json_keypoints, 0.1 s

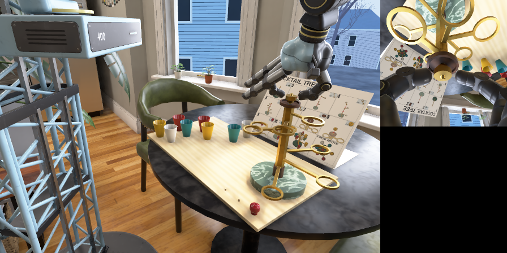R 652 129 307, -2 38 -93, -100 8 5, 35, tips 0 -30 158, 30 124 158, 0 28 160, -30 120 162. Base. Camera 452 -563 513, -11 91 -41, 99 12 -1
{"arm": {"points": [654.8, 83.9, 418.5, 679.5, 127.2, 305.9, 625.1, 131.4, 308.9], "thumb": [0.0, -29.8, 157.8], "index": [30.3, 123.8, 157.9], "middle": [0.0, 28.1, 160.3], "ring": [-30.3, 119.7, 161.5]}, "base": [0.0, 0.0, 0.000]}

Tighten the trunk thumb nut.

{"arm": {"points": [655.5, 88.5, 420.2, 679.9, 126.5, 305.8, 625.6, 130.9, 308.7], "thumb": [0.0, -30.4, 158.4], "index": [30.3, 124.2, 157.3], "middle": [0.0, 27.9, 160.2], "ring": [-30.3, 124.7, 156.5]}, "base": [-0.1, -0.1, 0.000]}
